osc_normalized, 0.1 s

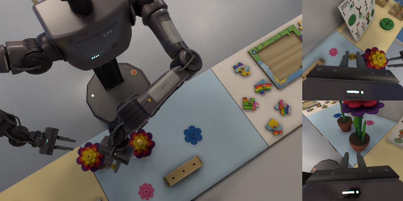R 343 -330 121, 53 62 -57, 76 -65 0, 24. L 533 -197 280, 37 -51 -78, -81 -59 0, 22. Base. Camera 594 -74 1127, -23 15 -96, 53 85 0

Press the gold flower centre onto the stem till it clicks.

[0.000, 0.000, 0.000, 0.000, 0.000, 0.000, 0.55, -0.111, -0.086, 0.030, -0.010, -0.003, -0.072, 0.97, 0.000, 0.000, 0.000]
